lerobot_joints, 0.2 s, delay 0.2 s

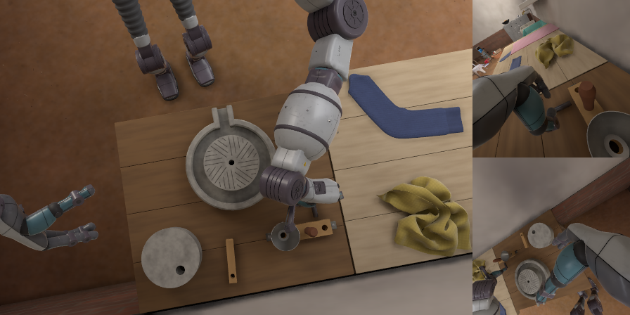R joints 62 55 -10 112 83 -97 106, 670 -301 1100, 1 87 -49, 47 -44 -76, 119, tips 21 -14 152, 30 130 154, 6 130 154. L joints 82 28 -63 82 23 -107 120, 842 215 805, 13 -3 -99, -20 -98 1, 15, tips 24 -33 133, 26 -83 135, 8 -54 93. Torso joints 446. Camera 784 -5 1881, -13 5 -99, 38 93 0
{"right_j1.pos": 61.7, "right_j2.pos": 54.5, "right_j3.pos": -10.3, "right_j4.pos": 111.9, "right_j5.pos": 83.3, "right_j6.pos": -97.4, "right_j7.pos": 106.2, "right_grip.pos": 100, "right_thumb_x.pos": 21.4, "right_thumb_y.pos": -13.6, "right_thumb_z.pos": 151.9, "right_index_x.pos": 29.9, "right_index_y.pos": 129.7, "right_index_z.pos": 153.6, "right_middle_x.pos": 5.8, "right_middle_y.pos": 130.3, "right_middle_z.pos": 154.5, "left_j1.pos": 81.8, "left_j2.pos": 28.1, "left_j3.pos": -63.1, "left_j4.pos": 82.2, "left_j5.pos": 23.3, "left_j6.pos": -107.1, "left_j7.pos": 120.0, "left_grip.pos": 12, "left_thumb_x.pos": 24.4, "left_thumb_y.pos": -33.4, "left_thumb_z.pos": 133.3, "left_index_x.pos": 25.9, "left_index_y.pos": -82.7, "left_index_z.pos": 135.1, "left_middle_x.pos": 8.4, "left_middle_y.pos": -54.2, "left_middle_z.pos": 92.8, "t1.pos": 446.5}

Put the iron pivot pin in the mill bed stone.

{"right_j1.pos": 61.7, "right_j2.pos": 54.5, "right_j3.pos": -10.3, "right_j4.pos": 111.9, "right_j5.pos": 83.3, "right_j6.pos": -97.4, "right_j7.pos": 106.2, "right_grip.pos": 100, "right_thumb_x.pos": 21.2, "right_thumb_y.pos": -13.5, "right_thumb_z.pos": 151.9, "right_index_x.pos": 30.0, "right_index_y.pos": 129.5, "right_index_z.pos": 153.6, "right_middle_x.pos": 5.7, "right_middle_y.pos": 130.2, "right_middle_z.pos": 154.5, "left_j1.pos": 80.3, "left_j2.pos": 27.4, "left_j3.pos": -63.4, "left_j4.pos": 80.1, "left_j5.pos": 22.0, "left_j6.pos": -104.7, "left_j7.pos": 120.2, "left_grip.pos": 12, "left_thumb_x.pos": 24.5, "left_thumb_y.pos": -33.4, "left_thumb_z.pos": 133.3, "left_index_x.pos": 25.6, "left_index_y.pos": -82.0, "left_index_z.pos": 135.2, "left_middle_x.pos": 8.4, "left_middle_y.pos": -54.2, "left_middle_z.pos": 92.2, "t1.pos": 446.4}
